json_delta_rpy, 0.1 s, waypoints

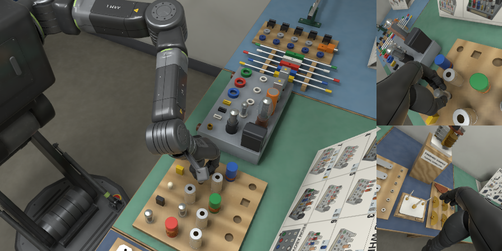R 444 -353 247, 0 0 -100, 98 -19 0, 96, tips 15 -12 123, 21 106 124, 4 106 125, -13 107 122, -28 104 102. L 544 154 48, -4 -8 -100, -36 -93 9, 11, tips 15 -34 124, 24 -58 125, 6 -64 125, -10 -40 59, -21 -40 53. Base. Camera 773 -259 807, -35 54 -77, 84 54 -1

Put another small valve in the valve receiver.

{"right": {"position": {"x": -0.2, "y": -0.3, "z": 0.0}, "rotation": {"roll": -0.1, "pitch": 0.0, "yaw": 0.7}}, "left": {"position": {"x": -0.1, "y": 0.4, "z": 42.0}, "grip": 0.00, "thumb": {"thumb_x": 1.0, "thumb_y": -17.0, "thumb_z": -6.0}, "index": {"index_x": -2.0, "index_y": 8.0, "index_z": -3.0}, "middle": {"middle_x": 0.0, "middle_y": 9.1, "middle_z": -3.1}, "ring": {"ring_x": 0.0, "ring_y": -1.0, "ring_z": -1.2}, "little": {"little_x": 0.0, "little_y": -1.0, "little_z": -2.0}}, "base": {"forward": -0.1, "left": 0.3, "turn_left": 0.0}}
